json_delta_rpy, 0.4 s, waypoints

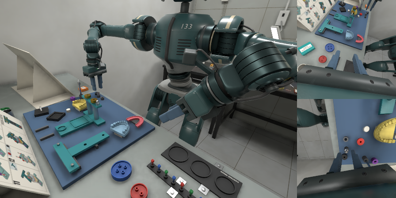R 316 -319 926, 0 0 -100, 100 5 0, 29. L 461 197 1041, 0 -71 -71, -100 0 0, 41. Base. Camera 759 342 1249, -72 -52 -46, -60 80 3

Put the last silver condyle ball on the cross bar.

{"right": {"position": {"x": -1.5, "y": -2.4, "z": -32.0}, "rotation": {"roll": -0.2, "pitch": 0.1, "yaw": 0.0}}, "left": {"position": {"x": 0.2, "y": 0.1, "z": -0.1}}, "base": {"forward": -0.1, "left": -0.2, "turn_left": 0.0}}
